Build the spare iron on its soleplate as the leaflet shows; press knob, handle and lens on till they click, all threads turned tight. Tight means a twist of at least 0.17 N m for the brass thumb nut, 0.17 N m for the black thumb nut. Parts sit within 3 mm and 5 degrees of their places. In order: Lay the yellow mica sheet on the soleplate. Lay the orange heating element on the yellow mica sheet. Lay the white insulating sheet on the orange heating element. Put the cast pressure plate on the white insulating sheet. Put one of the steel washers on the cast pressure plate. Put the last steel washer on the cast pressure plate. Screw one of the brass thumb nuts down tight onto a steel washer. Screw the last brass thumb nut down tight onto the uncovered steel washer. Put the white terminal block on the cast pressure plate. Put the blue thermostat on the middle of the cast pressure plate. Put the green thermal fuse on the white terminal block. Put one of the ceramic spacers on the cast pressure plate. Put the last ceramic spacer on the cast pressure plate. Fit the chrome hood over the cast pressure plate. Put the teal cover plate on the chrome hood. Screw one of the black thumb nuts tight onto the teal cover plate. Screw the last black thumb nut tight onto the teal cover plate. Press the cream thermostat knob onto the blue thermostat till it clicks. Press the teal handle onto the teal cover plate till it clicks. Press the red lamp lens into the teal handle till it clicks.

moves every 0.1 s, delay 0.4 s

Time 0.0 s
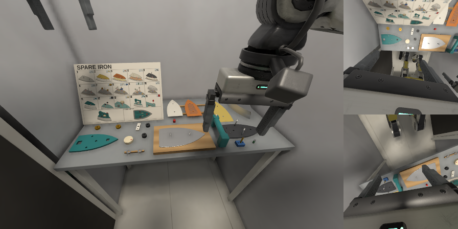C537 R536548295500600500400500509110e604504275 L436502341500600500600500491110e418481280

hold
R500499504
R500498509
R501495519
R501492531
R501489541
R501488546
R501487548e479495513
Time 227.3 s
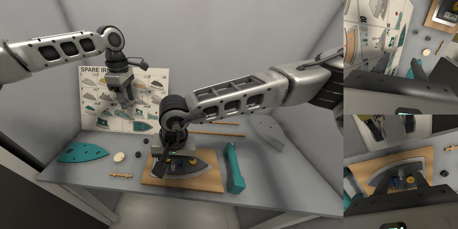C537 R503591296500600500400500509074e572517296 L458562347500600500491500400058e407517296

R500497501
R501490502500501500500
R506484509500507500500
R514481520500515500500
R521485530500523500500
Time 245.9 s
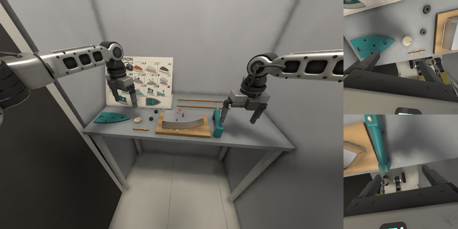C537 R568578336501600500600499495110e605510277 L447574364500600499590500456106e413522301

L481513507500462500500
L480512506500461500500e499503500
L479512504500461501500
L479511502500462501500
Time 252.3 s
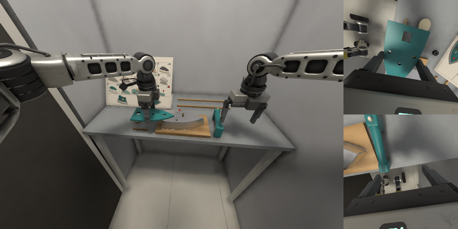C537 R568578336501600500600499495110e605510277 L480579349500600500508500600086e424519304

L528507490
L518513494
L508514497
L502511499
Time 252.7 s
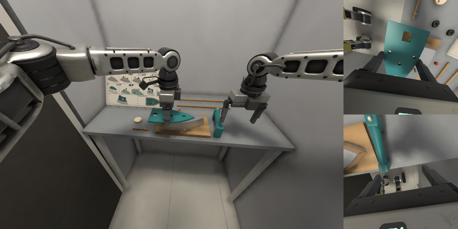C537 R568578336501600500600499495110e605510277 L500575341500600500509500600086e437516307

L500505500
L500501500
hold
hold
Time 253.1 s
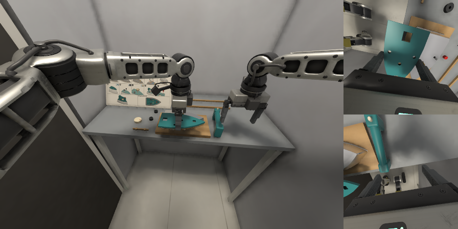C537 R568578336501600500600499495110e605509277 L509579338500600500510500600086e444519308

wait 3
L501500507
L502500515
L504500526
L505500533501500500500
L504500532
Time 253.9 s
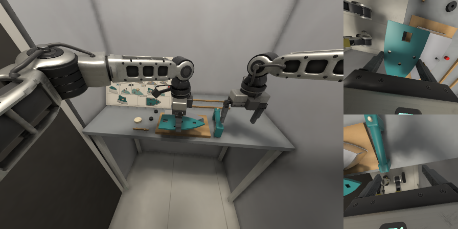C537 R568578336501600500600499494110e605510276 L509581338500600500510500600086e444519308

L503500527
L503500521
L503501516
L502505510
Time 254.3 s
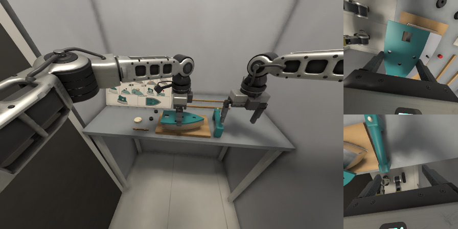C537 R568578336501600500600499494110e605510276 L510581348500600500510500600086e450522308

L501508505
L500508502
L500507501
L500504500
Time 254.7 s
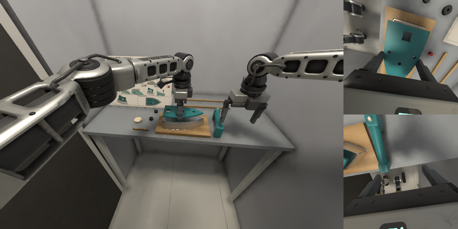C537 R568578336501600500600499495110e605509276 L511581358500600500510500600086e460525307

hold
hold
hold
hold
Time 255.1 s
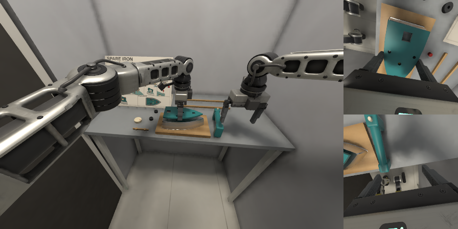C537 R568578336501600500600499495110e605509277 L512584359500600500510500600086e461527307

L500503500
L500506500
L499508500
L500506500
L500504500
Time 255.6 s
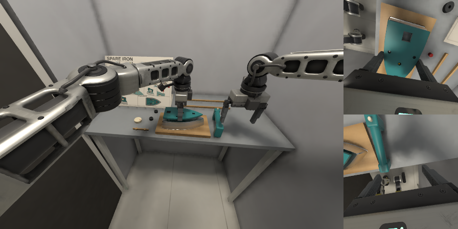C537 R568578336501600500600499494110e605510277 L512585359500600500510500600086e461527307

hold
hold
hold
hold
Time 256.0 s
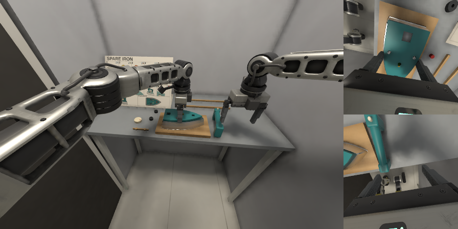C537 R568578336501600500600499494110e605510276 L512588359500600500510500600086e461529308

hold
hold
hold
L500501500500500500514
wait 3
L500496500e501495500
L499490500e500491500
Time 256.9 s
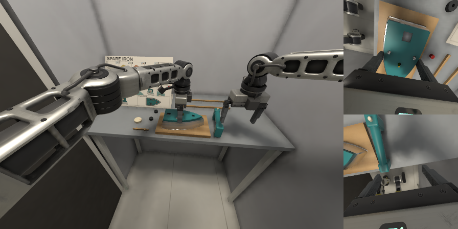C537 R568578336501600500600499494110e605510277 L512588359500600500510500600100e461529308

L494484501500501500500
L485480504500502500500
L474484507500503500500
L466492510500504500500
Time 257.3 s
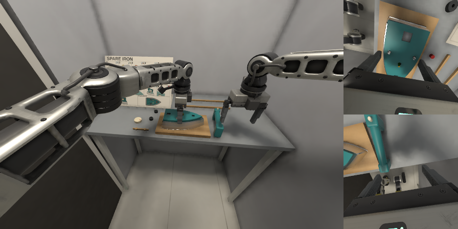C537 R568578336501600500600499494110e605510276 L512587359500600500510500600100e461528307

L458500512500505500500
L452503513500506500500
L450507513500506500500e469500501
L452512513499506500500
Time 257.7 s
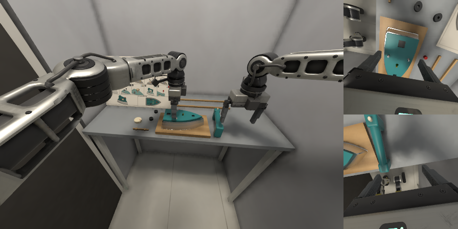C537 R568578336500600500600499495110e605510277 L504580361500600501513499599100e456524308

L460519511500505501500
L471528508500503500500
L483529504500502500500
L493523502
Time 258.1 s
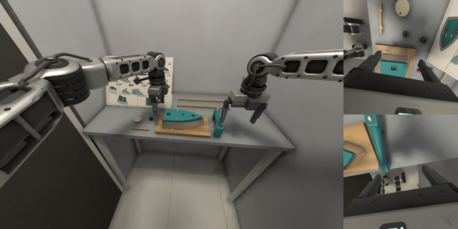C537 R568578336501600500600499494110e605510277 L483582367500600500522500598100e442524309

L499513501
hold
L500501500
hold
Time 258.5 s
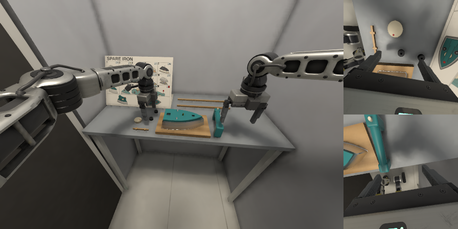C537 R568578336501600500600499494110e605510276 L473593370500600500526500597100e435530308

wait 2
L500500500500500500460
L500500500500500500460
L500500500500500500460
L500500500500500500480
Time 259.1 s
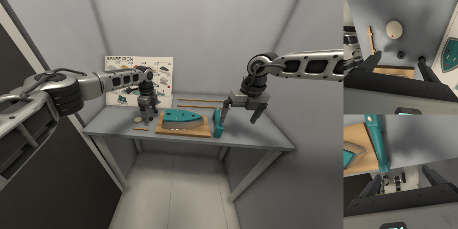C537 R568578336501600500600499494110e605509276 L472595370500600500526500597100e436532308

hold
hold
L500502500
L501506500
